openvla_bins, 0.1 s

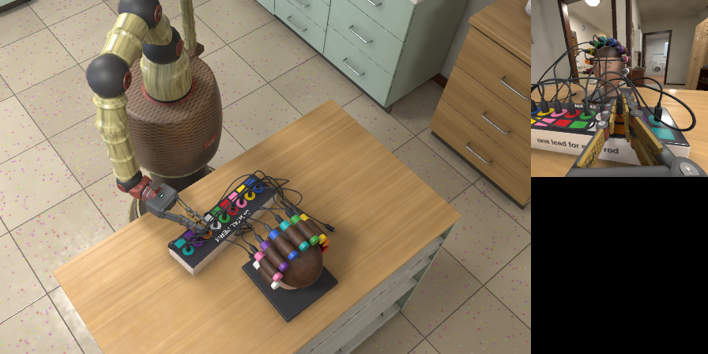R -193 147 1699, 83 50 -24, -55 69 -48, 12. Base. Camera 2437, 2 -56 -83

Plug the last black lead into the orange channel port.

128 129 130 128 128 128 0 128 128 128
